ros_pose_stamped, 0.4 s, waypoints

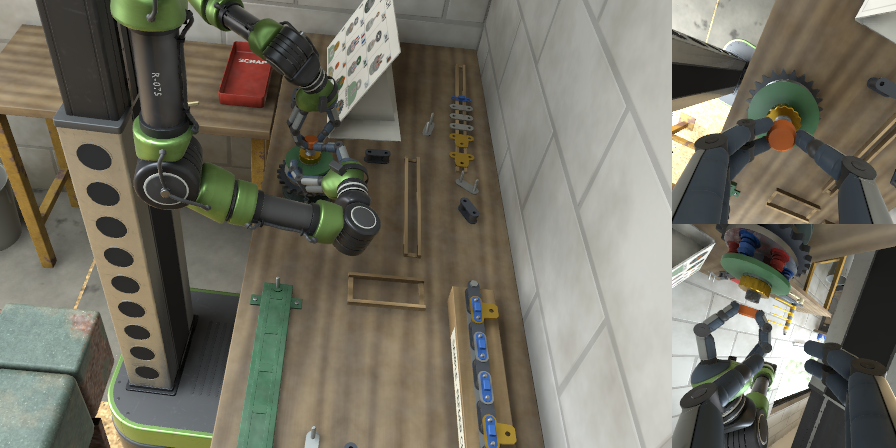R 253 35 1010, -67 70 -23, -60 -70 -39, 43, tips 0 -31 146, 12 30 146, -12 30 147. L 250 141 976, -3 -1 -100, 90 43 -4, 21, tips 0 19 144, 12 -20 146, -12 -20 146. Base. Camera 335 -988 1894, -1 69 -72, 99 9 8
right_pose: {position: {x: 0.2532, y: 0.0346, z: 1.0105}, orientation: {x: -0.769, y: 0.152, z: 0.509, w: 0.356}}
right_gripper: {position: 0.0434}
right_thumb: {thumb_x: 0.0000, thumb_y: -0.0309, thumb_z: 0.1457}
right_index: {index_x: 0.0115, index_y: 0.0296, index_z: 0.1463}
right_middle: {middle_x: -0.0115, middle_y: 0.0295, middle_z: 0.1466}
left_pose: {position: {x: 0.2497, y: 0.1406, z: 0.9759}, orientation: {x: -0.532, y: -0.847, z: 0.015, w: 0.011}}
left_gripper: {position: 0.0212}
left_thumb: {thumb_x: 0.0000, thumb_y: 0.0187, thumb_z: 0.1441}
left_index: {index_x: 0.0115, index_y: -0.0197, index_z: 0.1462}
left_middle: {middle_x: -0.0115, middle_y: -0.0197, middle_z: 0.1459}
base: {forward: 0.0000, left: 0.0000, turn_left: 0.000}

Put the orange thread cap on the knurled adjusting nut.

right_pose: {position: {x: 0.2532, y: 0.0347, z: 1.0105}, orientation: {x: -0.769, y: 0.152, z: 0.509, w: 0.355}}
right_gripper: {position: 0.0435}
right_thumb: {thumb_x: 0.0000, thumb_y: -0.0310, thumb_z: 0.1456}
right_index: {index_x: 0.0115, index_y: 0.0297, index_z: 0.1463}
right_middle: {middle_x: -0.0115, middle_y: 0.0296, middle_z: 0.1465}
left_pose: {position: {x: 0.2498, y: 0.1404, z: 0.9684}, orientation: {x: -0.532, y: -0.846, z: 0.024, w: 0.012}}
left_gripper: {position: 0.0065}
left_thumb: {thumb_x: 0.0000, thumb_y: -0.0048, thumb_z: 0.1336}
left_index: {index_x: 0.0115, index_y: 0.0017, index_z: 0.1378}
left_middle: {middle_x: -0.0115, middle_y: 0.0023, middle_z: 0.1369}
base: {forward: 0.0001, left: 0.0000, turn_left: 0.000}
